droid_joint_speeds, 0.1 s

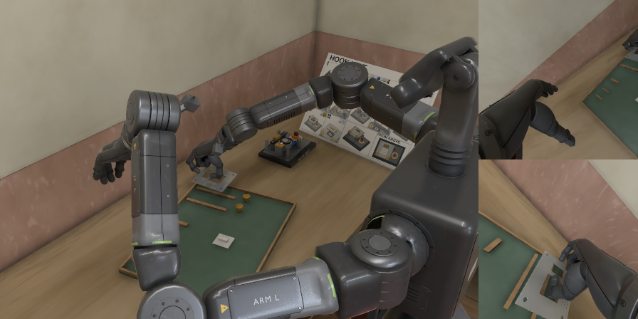R joints 102 14 -113 73 71 -47 58, 636 -19 79, 4 1 -100, 97 24 4, 21, tips 18 21 107, 17 70 108, 6 44 65, -10 42 58, -21 41 53. L joints 89 57 -41 102 71 -106 33, 480 335 325, 0 0 -100, -100 0 0, 96, tips 15 12 123, 21 -106 124, 4 -106 125, -13 -107 122, -28 -104 102. Torso joints 287. Base. Camera -126 750 845, 53 -65 -55, -78 -63 -1

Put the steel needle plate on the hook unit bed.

[0.15, 0.54, -0.10, 0.38, -0.04, 0.04, -0.01, 0.94, 0.000, 0.020, 0.000, 0.002, -0.010, 0.000, 0.000, 0.010, -0.008, 0.000, 0.000, 0.000, -0.005, 0.010, -0.010, 0.00, 0.00, 0.00, -0.01, 0.00, 0.00, -0.01, 0.00, 0.000, 0.000, 0.000, 0.000, 0.000, 0.000, 0.000, 0.000, 0.000, 0.000, 0.000, 0.000, 0.000, 0.000, 0.000, -0.002, 0.000, 0.000, 0.00]
